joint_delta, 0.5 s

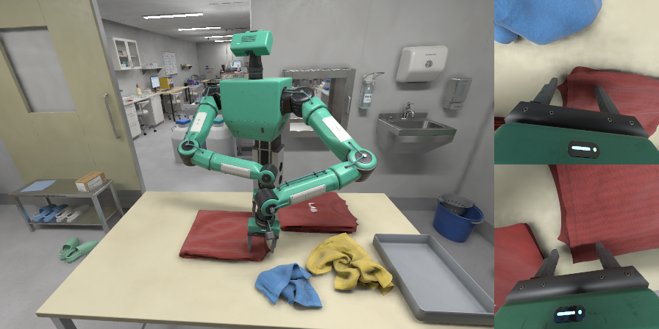R joints 62 -9 -101 86 -119 88 77, 385 177 41, 4 -10 -99, 38 -92 11, 75. L joints 52 46 -74 95 65 -75 -111, 573 245 40, 4 -10 -99, 37 -92 11, 75. Torso joints 735. Base. Camera 1155 501 679, -81 -42 -42, -44 90 -4

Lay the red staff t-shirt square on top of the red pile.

R488499489484490484494500 L489492495483490516494500 B500500500
